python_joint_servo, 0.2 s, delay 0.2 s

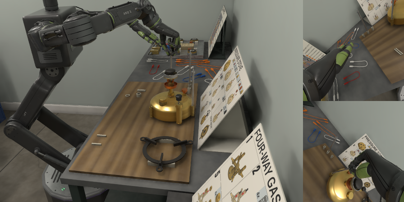R joints 108 48 -97 100 74 -67 48, 565 -201 258, 4 -2 -100, 99 15 4, 0, tips 15 40 124, 24 50 126, 6 55 125, -10 43 56, -22 42 51. L joints 79 49 -71 126 59 -87 62, 440 140 185, -4 1 -100, -98 20 4, 30, tips 55 -104 74, 27 -144 97, 5 -153 102, -18 -145 97, -40 -123 85. Torso joints 381. Base. Camera 492 -1297 601, -2 89 -46, 100 -1 -5
right.servo_j([1.884, 0.841, -1.698, 1.744, 1.284, -1.169, 0.830])
right.gripper.move(0.000)
right.move_thumb(0.015, 0.040, 0.124)
right.move_index(0.024, 0.050, 0.126)
right.move_middle(0.006, 0.055, 0.125)
right.move_ring(-0.010, 0.043, 0.056)
right.move_little(-0.022, 0.042, 0.051)
left.servo_j([1.378, 0.859, -1.247, 2.208, 1.034, -1.511, 1.086])
left.gripper.move(0.030)
left.move_thumb(0.055, -0.104, 0.074)
left.move_index(0.027, -0.144, 0.097)
left.move_middle(0.005, -0.153, 0.102)
left.move_ring(-0.018, -0.145, 0.097)
left.move_little(-0.040, -0.123, 0.085)
torso.move(0.381)
base.move(0.000, 0.000, 0.000)

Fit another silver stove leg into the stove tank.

right.servo_j([1.874, 0.826, -1.710, 1.763, 1.242, -1.174, 0.863])
right.move_thumb(0.015, 0.047, 0.122)
right.move_index(0.023, 0.048, 0.124)
right.move_middle(0.006, 0.049, 0.122)
right.move_little(-0.022, 0.042, 0.052)
left.move_index(0.027, -0.143, 0.097)
left.move_middle(0.004, -0.152, 0.103)
